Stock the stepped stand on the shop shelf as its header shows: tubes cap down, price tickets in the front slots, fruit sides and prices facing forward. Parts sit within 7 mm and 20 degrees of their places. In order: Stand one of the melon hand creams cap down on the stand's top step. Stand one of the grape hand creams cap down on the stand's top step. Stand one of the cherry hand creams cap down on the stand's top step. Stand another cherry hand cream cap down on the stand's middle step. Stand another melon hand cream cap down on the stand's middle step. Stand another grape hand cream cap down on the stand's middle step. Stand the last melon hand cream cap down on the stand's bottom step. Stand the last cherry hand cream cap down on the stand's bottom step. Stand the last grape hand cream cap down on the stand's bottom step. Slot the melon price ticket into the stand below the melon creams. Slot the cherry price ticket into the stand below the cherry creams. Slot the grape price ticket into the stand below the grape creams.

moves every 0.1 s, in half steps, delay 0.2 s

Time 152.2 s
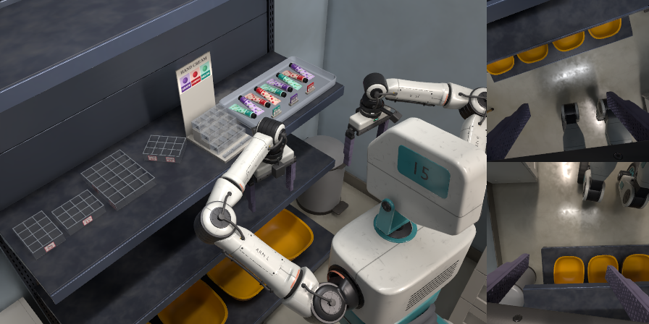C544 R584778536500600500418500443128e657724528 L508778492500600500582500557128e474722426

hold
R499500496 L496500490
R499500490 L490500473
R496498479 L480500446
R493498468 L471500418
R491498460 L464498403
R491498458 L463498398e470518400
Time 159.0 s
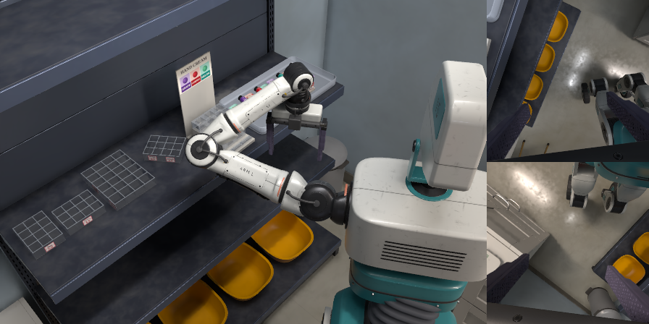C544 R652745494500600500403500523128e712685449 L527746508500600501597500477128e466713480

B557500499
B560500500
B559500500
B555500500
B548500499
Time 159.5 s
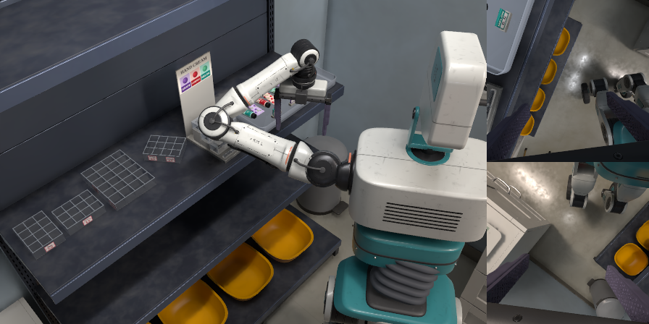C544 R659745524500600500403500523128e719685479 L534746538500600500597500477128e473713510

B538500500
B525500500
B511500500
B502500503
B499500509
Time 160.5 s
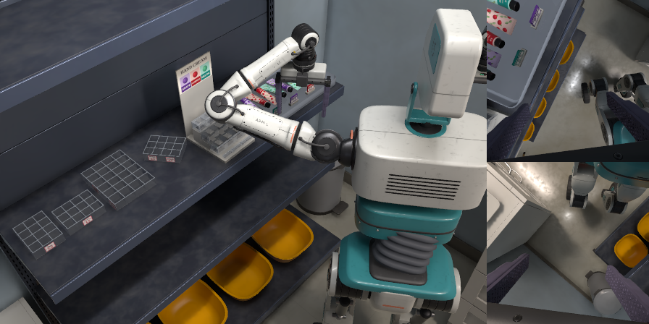C544 R658745545500600500401500516128e721685505 L532746551500600500599500484128e474713519

B500500549
B500500555
L499500499 B500500560
B500500564
B500500569
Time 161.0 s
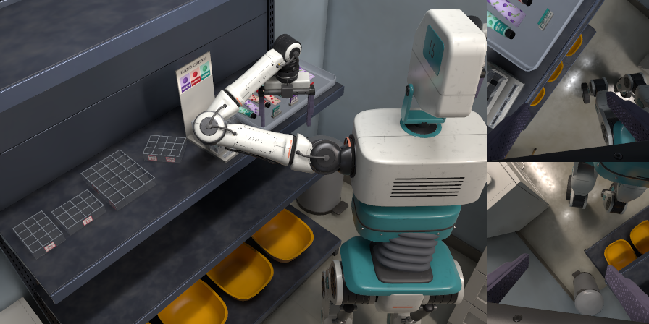C544 R642745555500600500400500497128e712684527 L518746536500600500600500503128e467713493

B500500573
B500500576
B500500578
B500500580
B500500582
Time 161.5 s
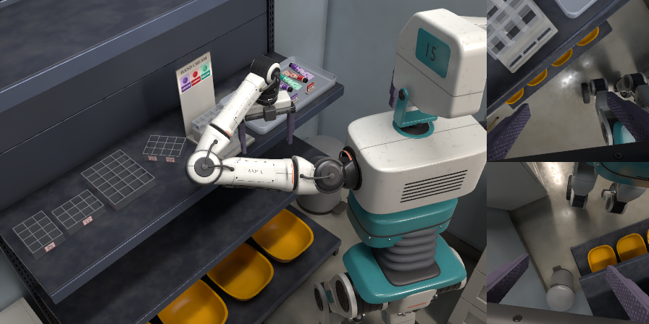C544 R617745563500600500405500469128e692684555 L503746509500600500595500531128e466713454

B500500583
B500500583
B500500582
B500500581
B500500579
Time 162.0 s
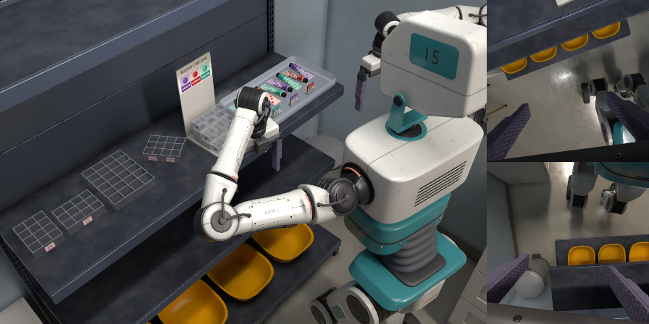C544 R588745563500600500419500441128e661684579 L496746476500600500580500559128e478713412

B500500577
B500500574
B500500571
B500500567
B500500562
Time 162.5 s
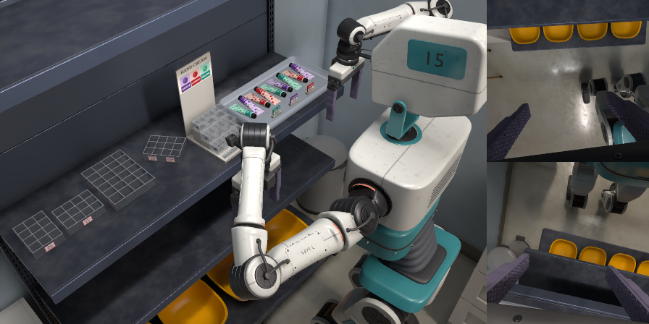C544 R562745554500600500440500420128e627684591 L499746445500600500560500580128e501713378

B500500557
B500500551
B500500546
B500500540
L499500501 B500500533
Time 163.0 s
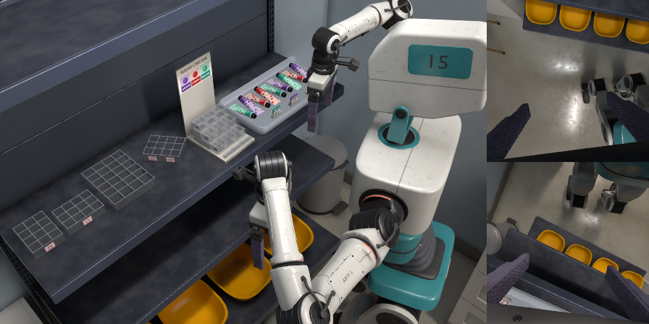C544 R546745544500600500458500409128e601684594 L507746424500600500542500591128e523713359

B500500526
B500500519
R501500501 B500500512
hold
hold
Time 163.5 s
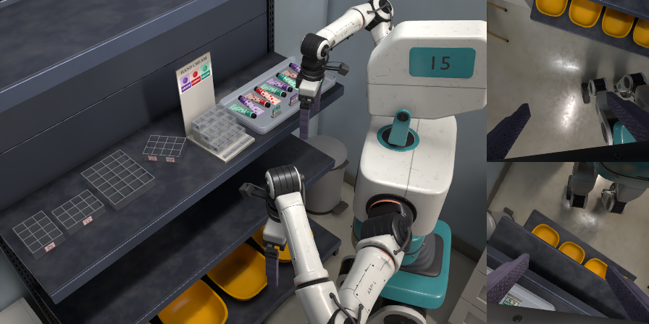C544 R539745538500600500467500406128e590685593 L512746415500600500533500594128e533713352

hold
hold
hold
R493500507500516500460
R485502516500536500460
R472502528499562499460
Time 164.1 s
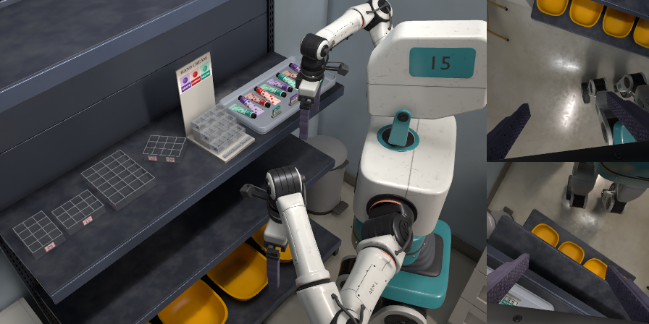C544 R539745539500600500465500406128e591685593 L512746415500600500533500594128e533713352

R462502541499588499500e503492494
R456504547500602497460e501486490
R454502547500606497460e496488490
R454502547500608497460e491488489
R454504550501610496460e489488486
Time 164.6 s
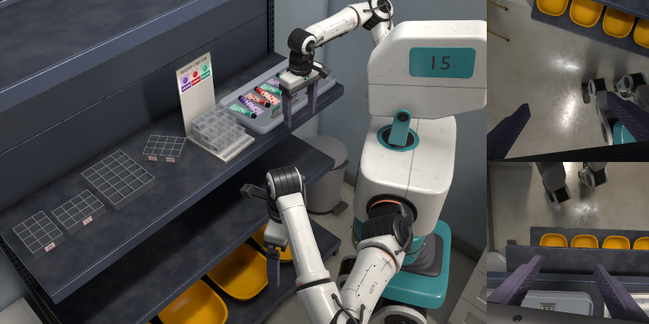C544 R530746548502600498411501455086e590683592 L512746415500600500533500594128e533713352

R454504550503610497477e484488485
R452502548503608497500e479502493
R452502548503608497500e473506493
R454504550503608494500e469512495
R455504548503608494500e466514495
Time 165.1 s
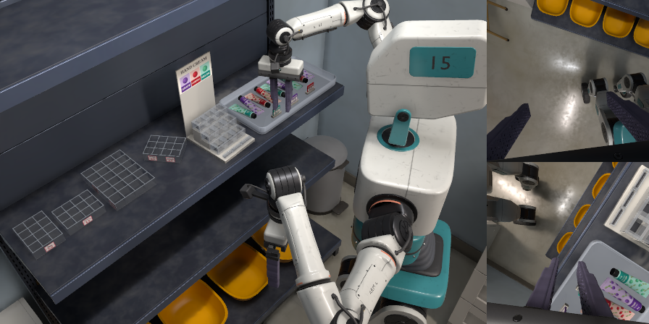C544 R517746562504600496416505554031e585682589 L512746415500600500533500594128e533713352

R455504548504610496500e463518495
R454504550506610494500
R452504548506608494500e457514483
R454504547506604494500e456516482
R459504544506596494500e456514479
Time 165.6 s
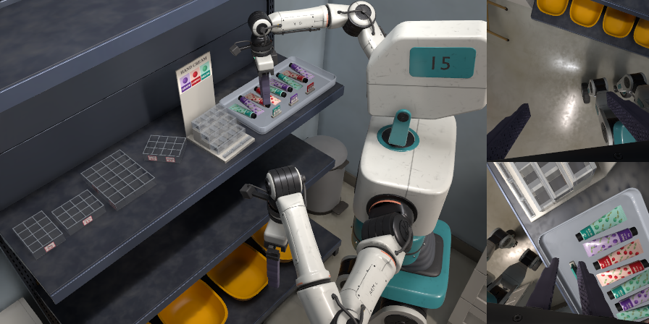C544 R504748576506600494506505600031e574686586 L512746415500600500533500594128e533713352

R471502533506574494500
R480500520503546497500
R490500510503522500500
hold
hold
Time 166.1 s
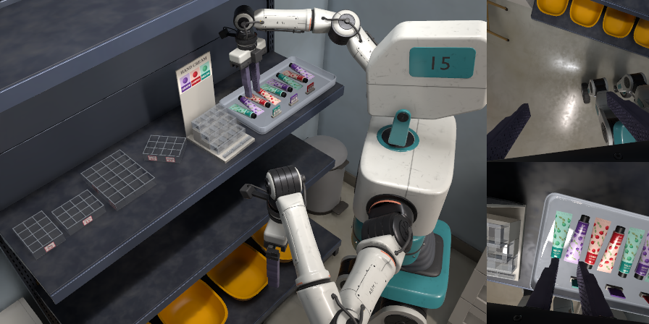C544 R496748584507600493568500573031e566689581 L512746415500600500533500594128e533713352

hold
R493514496
R483530492
R473548487e473534502
R469556486e472538500
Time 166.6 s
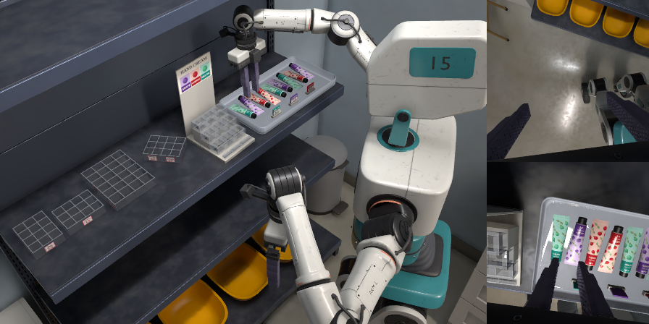C544 R495750584506600494568500573031e564690581 L512746415500600500533500594128e533713352

R479558490e480528500
R490550496e490518504
R494538497
R496524496499500501500
R497516494
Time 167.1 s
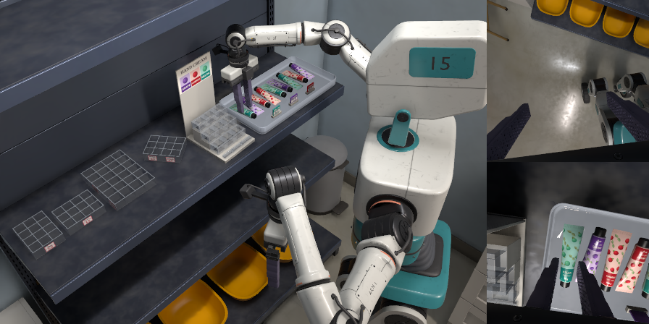C544 R489764581507600494568500573031e560697582 L512746415500600500533500594128e533713352

R497510497500500500489
hold
hold
hold
hold
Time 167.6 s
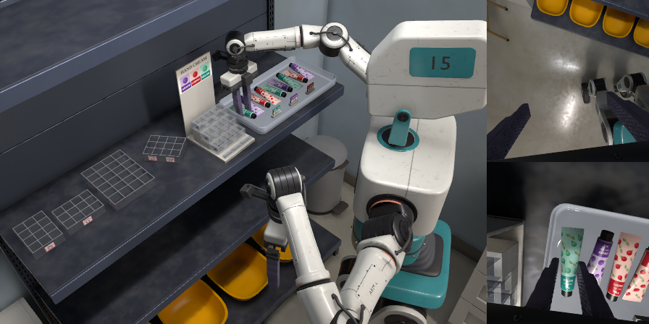C544 R488768581506600494568500573027e559699582 L512746415500600500533500594128e533713352

hold
R500498500
R500490500500500500490
R499476499
R497458497506500506500
R496442493513500513500
R493436490523500525500e548454514
